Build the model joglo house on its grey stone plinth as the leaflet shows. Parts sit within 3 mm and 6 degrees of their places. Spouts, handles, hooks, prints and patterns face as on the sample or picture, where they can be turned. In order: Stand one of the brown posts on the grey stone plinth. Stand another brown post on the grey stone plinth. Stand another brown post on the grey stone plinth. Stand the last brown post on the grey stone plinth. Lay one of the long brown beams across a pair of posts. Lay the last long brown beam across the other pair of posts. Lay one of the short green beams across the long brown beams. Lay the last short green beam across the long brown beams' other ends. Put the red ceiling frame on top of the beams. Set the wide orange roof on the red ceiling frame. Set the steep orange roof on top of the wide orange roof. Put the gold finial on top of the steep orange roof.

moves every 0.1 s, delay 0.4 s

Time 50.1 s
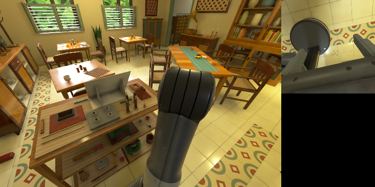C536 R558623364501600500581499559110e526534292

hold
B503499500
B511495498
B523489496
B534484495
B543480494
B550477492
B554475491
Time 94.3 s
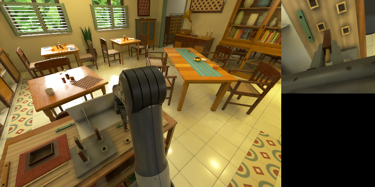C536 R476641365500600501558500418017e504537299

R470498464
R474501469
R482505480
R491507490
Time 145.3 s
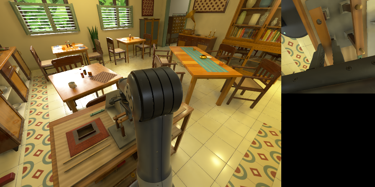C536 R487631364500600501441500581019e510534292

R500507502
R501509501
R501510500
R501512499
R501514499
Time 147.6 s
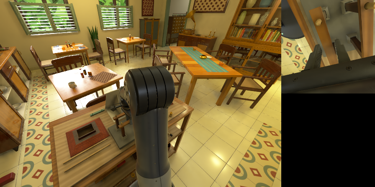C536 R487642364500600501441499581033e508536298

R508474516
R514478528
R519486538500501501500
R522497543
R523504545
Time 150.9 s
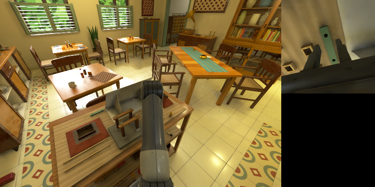C536 R516668422500600500443500582036e517572346

R500509499
R500504499
hold
hold
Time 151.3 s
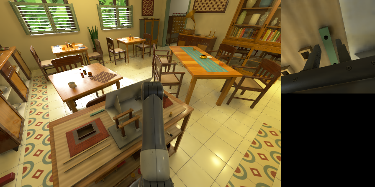C536 R517674422500600500443500582036e517574348

R500499499500500500464
hold
hold
hold
hold
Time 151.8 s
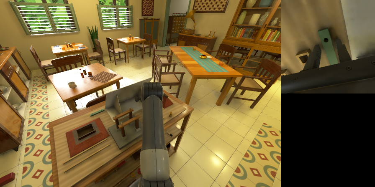C536 R517676422500600500443499582036e517575349

hold
hold
hold
R500492499500502500500
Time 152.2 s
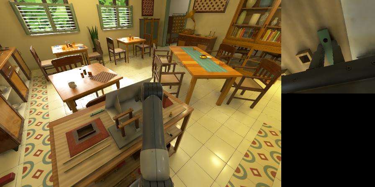C536 R517676422500600500443500582019e517575349

R500484499500504500500
R499474498500508500500
R498469497500513500500
R497468495500517500500
R495469492500518500500
R494471491500518500500
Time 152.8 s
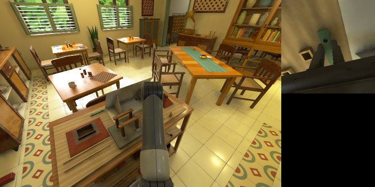C536 R517672422500600500447500585019e517574348

R493475489500518500500
R492477488500518500500
R492478487499518500500
R491480487499518500500
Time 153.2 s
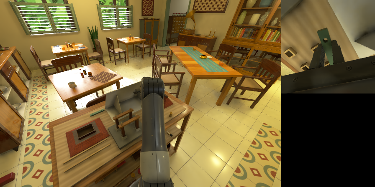C536 R515657419500600501474499597019e516564341

R490482486500517500500
R490482485500518500500
R489483484500518500500
R488485484500518500500
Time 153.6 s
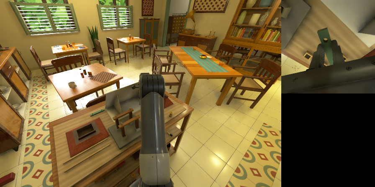C536 R512648415500600500498500600019e515559336

R489485483500518500500
R489485483500518500500
R487485482500518500500
R486486481499518500500
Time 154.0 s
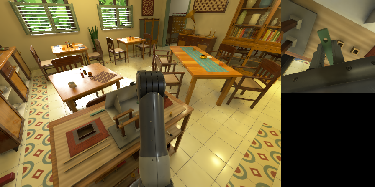C536 R506641408500600501526499597019e513553330

R486488479499518500500
R485489478500518500500
R483489476500518500500
R482492475500516500500
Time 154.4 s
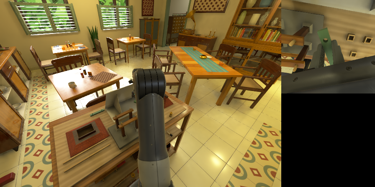C536 R500634400500600501555499584019e510546321

R483496476500514500500
R488501482500510500500
R493505489500505500500
R497504496500502501500
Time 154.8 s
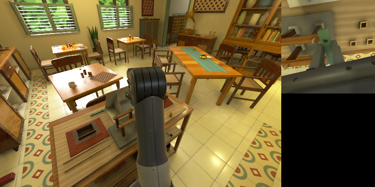C536 R494630391500600501573499568019e509542314

hold
hold
hold
hold
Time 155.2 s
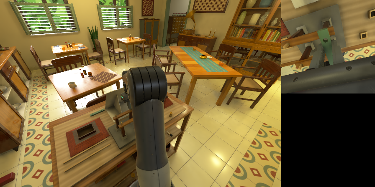C536 R489631384501600501581499559019e508540308

hold
R501500500
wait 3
R501503499
R502507500
R501508500
R501509500
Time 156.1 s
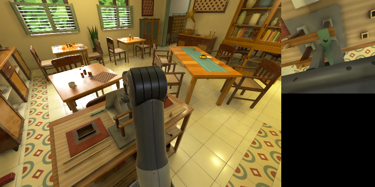C536 R489631385500600501581500558019e508540308

R501511499
R501512499
R501514499
R500513499
